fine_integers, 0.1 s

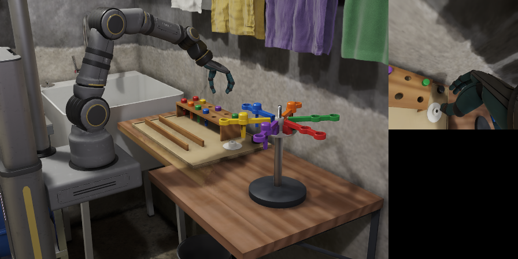R 548 34 200, 1 0 -100, 86 -50 1, 33, tips 13 16 105, 18 62 105, 3 62 105. Base. Camera -311 -1288 632, 46 82 -34, 86 -50 -3
54751,3358,19993,27175,15592,88,3331,1323,1637,10462,1753,6232,10549,324,6223,10537,0,0,0

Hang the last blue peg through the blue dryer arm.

55656,9372,17491,27219,15618,29,3319,1308,1651,10462,1757,6290,10596,328,6265,10565,-2,-6,-1
